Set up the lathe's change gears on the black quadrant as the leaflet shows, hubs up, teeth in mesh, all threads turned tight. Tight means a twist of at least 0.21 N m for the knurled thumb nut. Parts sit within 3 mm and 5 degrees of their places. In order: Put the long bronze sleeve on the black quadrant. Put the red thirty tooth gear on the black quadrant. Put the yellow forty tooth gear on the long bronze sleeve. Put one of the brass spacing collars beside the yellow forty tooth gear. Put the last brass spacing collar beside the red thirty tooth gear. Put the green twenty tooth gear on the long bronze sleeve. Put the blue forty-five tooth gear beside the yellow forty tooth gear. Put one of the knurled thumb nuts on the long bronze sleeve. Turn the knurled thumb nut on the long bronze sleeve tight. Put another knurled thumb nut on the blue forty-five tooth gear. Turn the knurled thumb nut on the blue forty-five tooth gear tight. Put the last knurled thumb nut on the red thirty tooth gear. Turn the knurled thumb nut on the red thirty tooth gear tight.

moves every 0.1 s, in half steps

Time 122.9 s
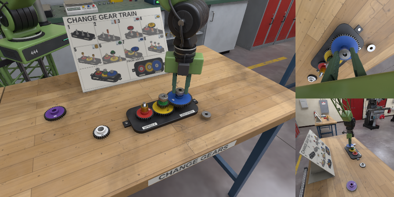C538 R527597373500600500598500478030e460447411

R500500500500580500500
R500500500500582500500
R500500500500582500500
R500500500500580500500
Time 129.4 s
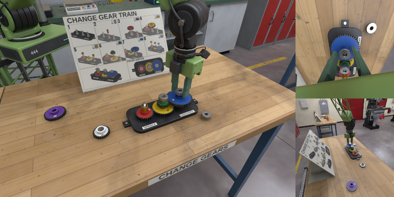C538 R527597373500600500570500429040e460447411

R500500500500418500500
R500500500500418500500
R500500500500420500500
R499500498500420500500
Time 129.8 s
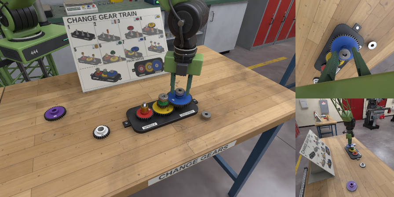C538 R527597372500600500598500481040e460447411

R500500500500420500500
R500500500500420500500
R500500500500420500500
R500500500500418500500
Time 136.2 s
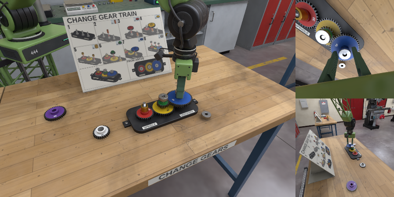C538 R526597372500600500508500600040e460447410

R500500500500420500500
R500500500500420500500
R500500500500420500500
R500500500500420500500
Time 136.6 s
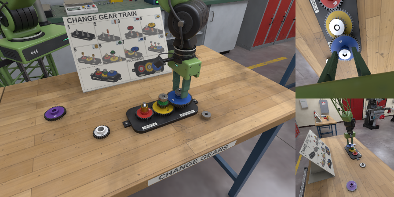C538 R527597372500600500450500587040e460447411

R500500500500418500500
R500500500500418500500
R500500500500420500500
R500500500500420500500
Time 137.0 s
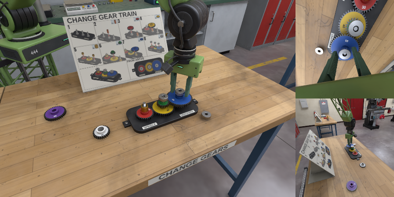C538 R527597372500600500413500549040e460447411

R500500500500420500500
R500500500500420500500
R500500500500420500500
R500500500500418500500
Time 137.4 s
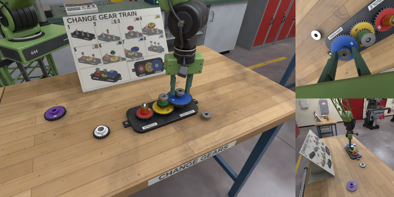C538 R527597372500600500401500484040e460447411

R500500500500418500500
R500500500500420500500
R500500500500420500500
R500500500500420500500
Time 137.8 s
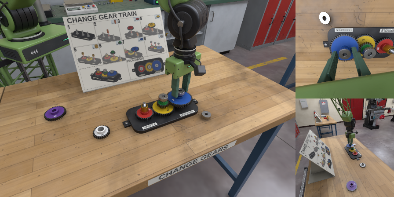C538 R527597372500600500428500431040e460447410

R500500500500420500500
R500500500500420500500
R500500500500418500500
R500500500500418500500
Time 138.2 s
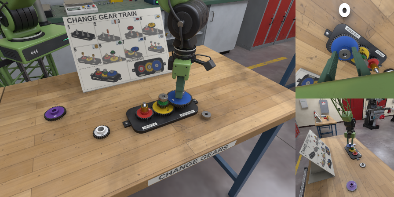C538 R527597372500600500480500402040e460447410

R500500500500420500500
R500500500498420501500
R500500500498420501500
R500500500500420500500
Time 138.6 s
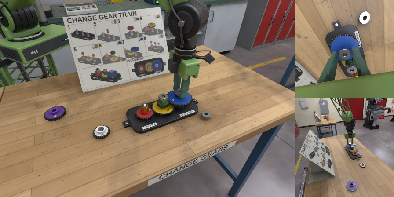C538 R527597372500600500532500405040e460447411

R500500500500420500500
R500500500500418500500
R501500502500418500500
R500500500500420500500
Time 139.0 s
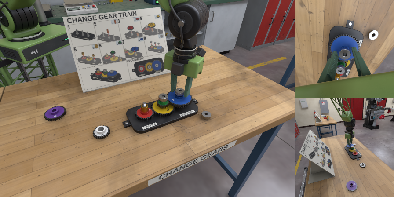C538 R527597373500600500585500447040e460447411

R500500500500420500500
R500500500500420500500
R500500500500420500500
R500500500500420500500
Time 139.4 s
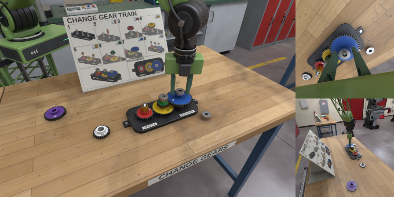C538 R527597373500600500600500504040e460447411

R500500500500418500500
R500500500500418500500
R500500500500420500500
R500500500500426500500
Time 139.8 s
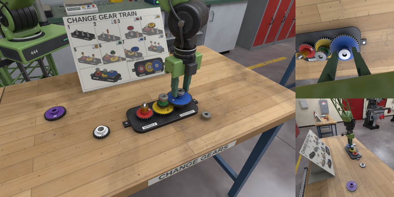C538 R527597373500600500584500554040e460447411

R500500500500452500500
hold
hold
R500500500500500500460
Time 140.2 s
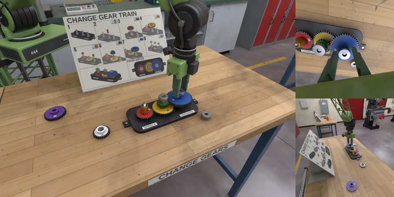C538 R527597373500600500566500576040e460447411

hold
hold
R500500500
hold
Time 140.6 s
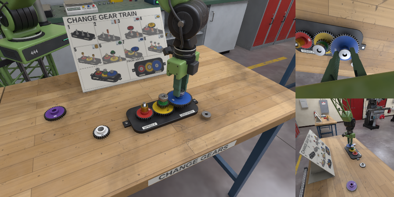C538 R526597372500600500565500576030e460447411

hold
R500500500500534500500
R500500500500568500500
R500500500500580500500
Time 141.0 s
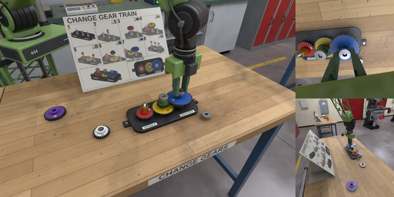C538 R526597372500600500586500551030e460447411

R500500500500580500500
R500500500500582500500
R500500500500582500500
R500500500500580500500
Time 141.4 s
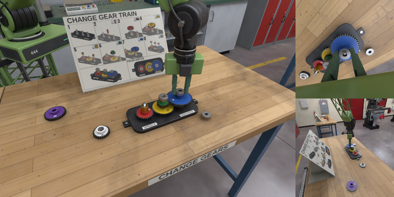C538 R527597372500600500600500493030e460447411

R500500500500580500500
R500500500500582500500
R500500500500582500500
R500500500500580500500
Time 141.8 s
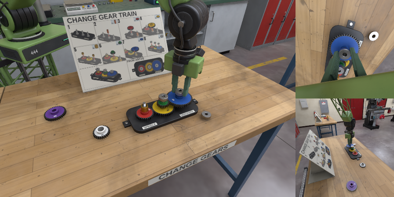C538 R527597372500600500583500444030e460447411

R500500500500580500500
R500500500500580500500
R500500500500582500500
R500500500500582500500
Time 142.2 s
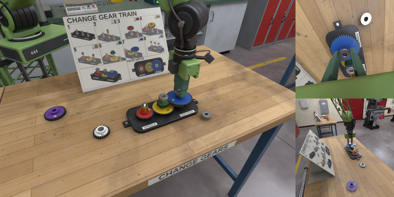C538 R527598372500600500529500404030e460448410

R500500500500580500500
R500500500500580500500
R500500500500580500500
R500500500500582500500
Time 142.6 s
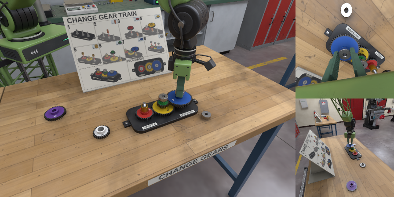C538 R527598372500600500470500405030e460448410

R500500500500582500500
R500500500500580500500
R500500500500580500500
R500500500500580500500
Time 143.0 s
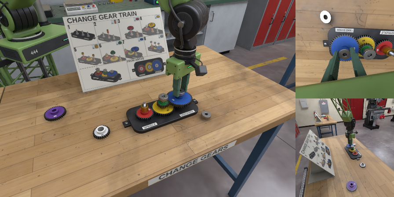C538 R527598372500600500426500433030e460448410

R500500500500582500500
R500500500500582500500
R500500500500580500500
R500500500500580500500
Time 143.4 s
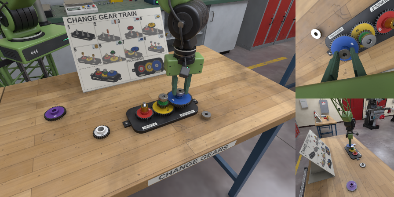C538 R527598372500600500400500494030e460448410

R500500500500580500500
R500500500500582500500
R500500500500582500500
R500500500500580500500
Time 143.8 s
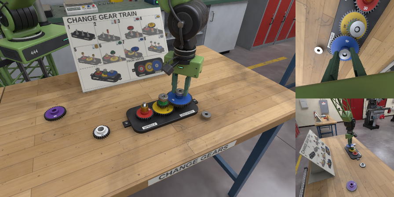C538 R527598372500600500415500552030e460448410

R500500500500580500500
R500500500500580500500
R500500500500582500500
R500500500500582500500
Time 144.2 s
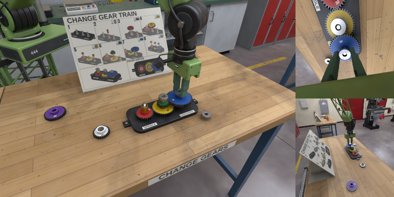C538 R526598372500600500460500591030e460448410

R500500500500580500500
R500500500500580500500
R500500500500580500500
R500500500500576500510
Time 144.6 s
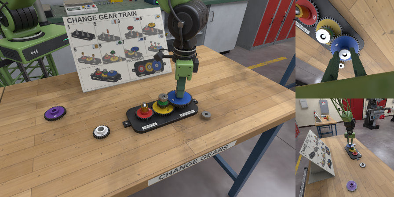C538 R526598372500600500518500598030e460448410

R500500500500548500500
hold
R500500500500502500500
hold
hold
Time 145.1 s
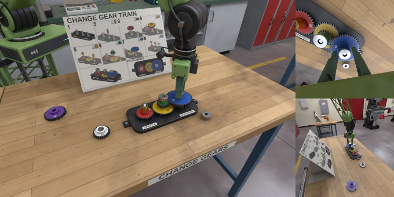C538 R526598372500600500531500595040e460448410

R500500500500466500500
R500500500500432500500
R500500500500418500500
R500500500500418500500
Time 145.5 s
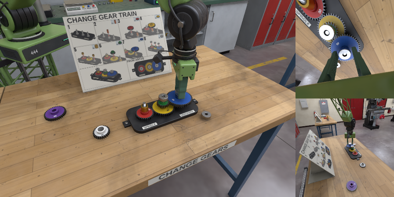C538 R526598372500600500492500600040e460448410

R500500500500418500500
R500500500500418500500
R500500500500420500500
R500500500500420500500
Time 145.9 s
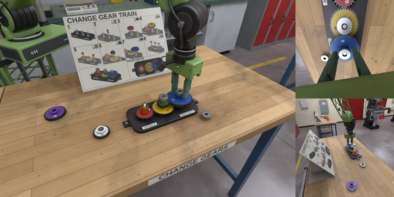C538 R527598372500600500431500572040e460448410

R500500500500418500500
R500500500500418500500
R500500500500418500500
R500500500500418500500
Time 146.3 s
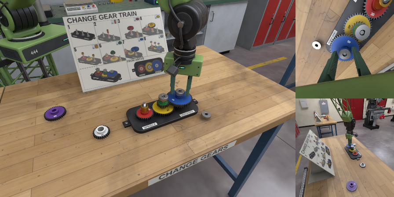C538 R527598372500600500402500519040e460448410

R500500500500418500500
R500500500500418500500
R500500500500420500500
R500500500500420500500
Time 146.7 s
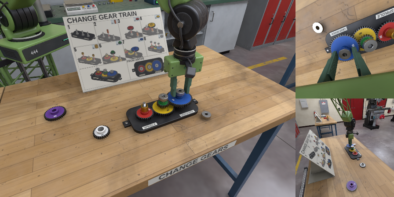C538 R527598372500600500408500460040e460448410

R500500500500418500500
R500500500500418500500
R500500500500418500500
R500500500500418500500
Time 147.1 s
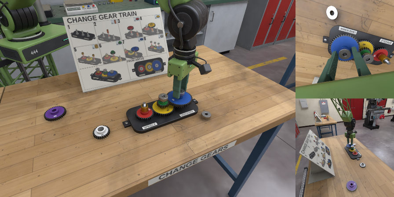C538 R527598372500600500448500414040e460448410

R500500500500418500500
R500500500500418500500
R500500500500420500500
R500500500500420500500
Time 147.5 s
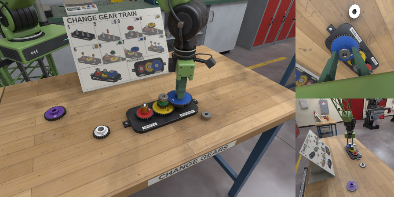C538 R527598372500600501506501400040e460448410

R500500500498418501500
R500500500498418501500
R500500500500418500500
R500500500500418500500
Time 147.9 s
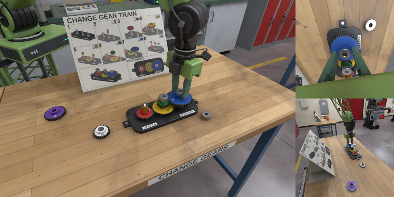C538 R526598372500600500563500422040e460448410

R500500500500418500500
R501500502500420500500
R500500500500420500500
R500500500500418500500
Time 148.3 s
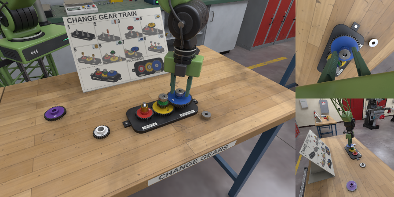C538 R527598373500600500593500464040e460448411

R500500500500418500500
R500500500500418500500
R500500500500418500500
R500500500500420500500
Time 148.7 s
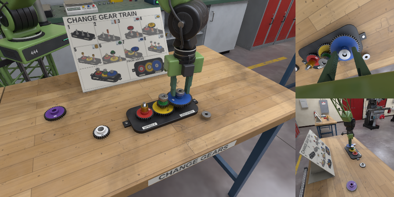C538 R527598373500600500597500525040e460448411

R500500500500440500500
R500500500500472500500
hold
R500500500500500500460
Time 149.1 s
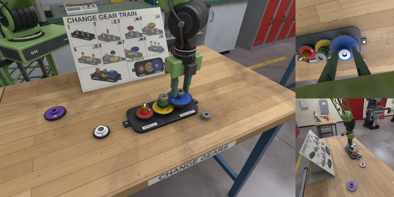C538 R527598373500600500587500550040e460448411

hold
hold
hold
hold
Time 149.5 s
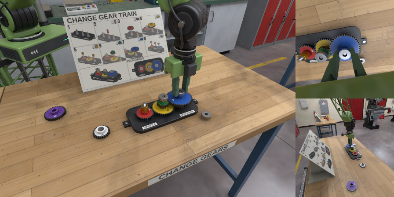C538 R526598373500600500587500550030e460448411

hold
R500500500500534500500
R500500500500568500500
R500500500500582500500
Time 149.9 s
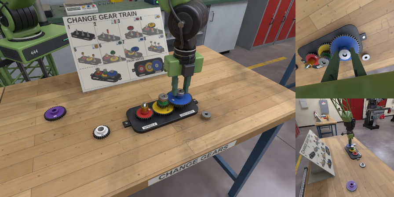C538 R526598373500600500598500520030e460448411

R500500500500582500500
R500500500500580500500
R500500500500580500500
R500500500500582500500
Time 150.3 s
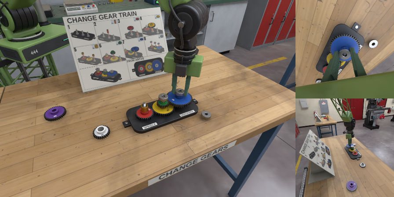C538 R527598373500600500592500461030e460448410

R500500500500582500500
R500500500500582500500
R500500500500582500500
R500500500500582500500
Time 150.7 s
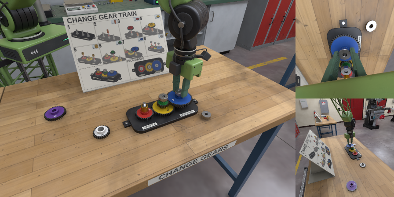C538 R527598373500600500553500415030e460448410

R500500500500582500500
R500500500500582500500
R500500500500582500500
R500500500500580500500
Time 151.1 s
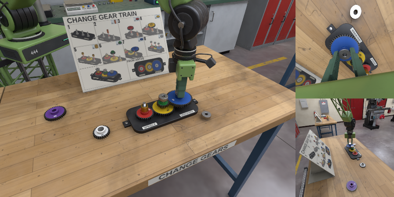C538 R527598372500600500494500400030e460448410

R500500500500580500500
R500500500500582500500
R498500501500582500500
R498500501500582500500
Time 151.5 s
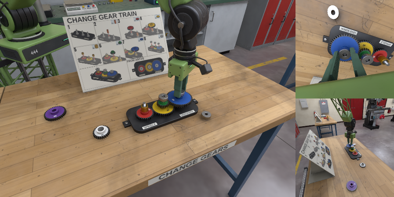C538 R527598372500600500438500421030e460448410

R498500501500582500500
R500500500500582500500
R500500500500582500500
R500500500500580500500
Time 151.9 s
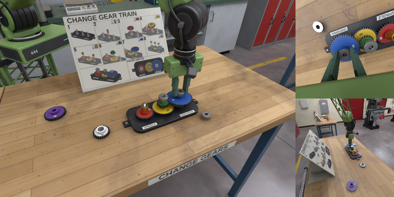C538 R527598372500600500407500464030e460448410

R500500500500580500500
R500500500500582500500
R500500500500582500500
R501500502500582500500
